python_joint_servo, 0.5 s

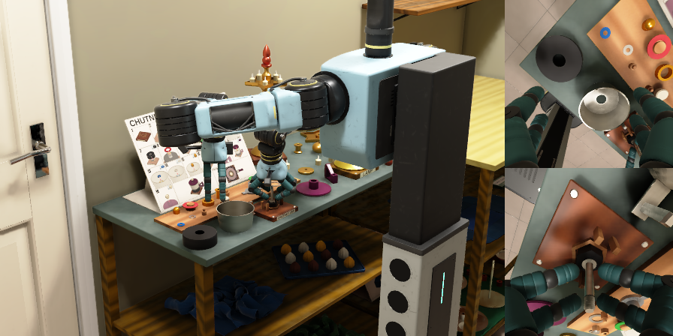R joints 77 10 -109 96 -113 83 -121, 392 -15 33, 14 -21 -97, 83 56 0, 17, tips 19 -16 109, 19 16 109, -19 16 109, -19 -16 109. L joints 83 58 -96 120 -100 81 21, 403 200 129, 0 0 -100, 74 -68 0, 101, tips 18 59 131, 19 -59 131, -19 -59 131, -19 59 131. Torso joints 736. Base. Camera -919 1446 887, 64 -67 -36, -73 -69 -1
right.servo_j([1.350, 0.169, -1.904, 1.671, -1.978, 1.445, -2.118])
right.gripper.move(0.017)
right.move_thumb(0.019, -0.016, 0.109)
right.move_index(0.019, 0.016, 0.109)
right.move_middle(-0.019, 0.016, 0.109)
right.move_ring(-0.019, -0.016, 0.109)
left.servo_j([1.443, 1.011, -1.674, 2.094, -1.744, 1.420, 0.358])
left.gripper.move(0.101)
left.move_thumb(0.018, 0.059, 0.131)
left.move_index(0.019, -0.059, 0.131)
left.move_middle(-0.019, -0.059, 0.131)
left.move_ring(-0.019, 0.059, 0.131)
torso.move(0.736)
base.move(0.000, 0.000, 0.000)

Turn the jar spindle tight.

right.servo_j([1.400, 0.189, -1.958, 1.734, -2.028, 1.348, -2.446])
right.gripper.move(0.016)
right.move_thumb(0.019, -0.017, 0.109)
right.move_index(0.019, 0.017, 0.109)
left.gripper.move(0.102)
